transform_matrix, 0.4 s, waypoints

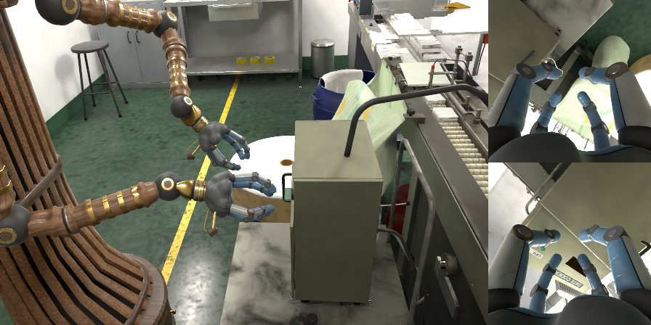R 734 -80 861, 97 10 -23, -11 99 -2, 54, tips 0 -37 179, 37 0 179, 0 36 179, -36 0 179. L 602 253 791, 66 -6 -75, -74 5 -67, 54, tips 0 37 179, 36 0 179, 0 -36 179, -37 0 179. Camera 829 -1032 1569, -14 85 -52, 99 12 -7
right matrix: -0.227 -0.107 0.968 0.734 -0.042 0.994 0.100 -0.080 -0.973 -0.018 -0.230 0.861; gripper: 0.054; thumb: 0.000 -0.037 0.179; index: 0.037 0.000 0.179; middle: 0.000 0.036 0.179; ring: -0.036 0.000 0.179
left matrix: -0.079 -0.745 0.663 0.602 -0.997 0.054 -0.057 0.253 0.007 -0.665 -0.747 0.791; gripper: 0.054; thumb: 0.000 0.037 0.179; index: 0.036 0.000 0.179; middle: 0.000 -0.036 0.179; ring: -0.037 0.000 0.179

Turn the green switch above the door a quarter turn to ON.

right matrix: -0.002 -0.011 1.000 0.735 -0.005 1.000 0.011 -0.110 -1.000 -0.005 -0.002 0.903; thumb: 0.000 -0.036 0.179; index: 0.036 0.000 0.179
left matrix: -0.079 -0.744 0.663 0.602 -0.997 0.054 -0.057 0.253 0.007 -0.665 -0.746 0.792; thumb: 0.000 0.037 0.180; index: 0.037 0.000 0.179
